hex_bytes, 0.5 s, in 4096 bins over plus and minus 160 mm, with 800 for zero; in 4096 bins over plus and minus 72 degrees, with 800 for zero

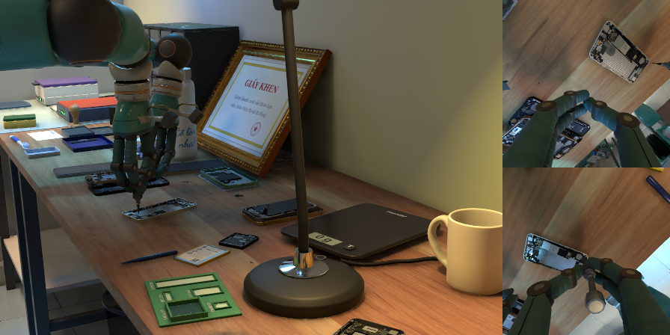R -204 318 1162, 0 100 0, -40 0 -92, 4, tips 0 -11 145, 12 9 146, -12 12 145. L -202 335 1324, -20 95 -24, -33 -29 -90, 0, tips 0 4 144, 12 -4 146, -12 -5 146. Base. Camera 391, -1 25 97, 100 2 0

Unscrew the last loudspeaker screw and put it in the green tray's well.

7EF8227F67FF801DE7FFF8008477D08007C37E38007D47E1800800800800800800FFF800800800800800800800800800800800800
